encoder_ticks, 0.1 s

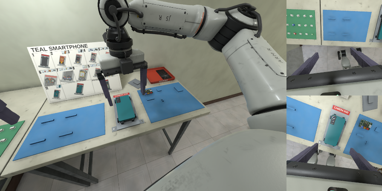R joints 113 33 -92 101 -69 97 -111, 424 -120 147, 0 0 -100, 0 -100 0, 128. L joints -34 136 55 100 127 -92 44, 418 249 208, 0 0 -100, 0 -100 0, 128. Torso joints 291. Head -28 42. Camera 143 -40 407, 65 -35 -67, -48 -88 0
3339,2418,1002,3192,1268,3149,785,128,1657,3595,2670,3180,3498,997,2549,128,291,1724,2526

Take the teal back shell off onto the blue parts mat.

3319,2405,987,3165,1246,3132,798,90,1657,3595,2670,3180,3498,997,2549,128,291,1724,2526
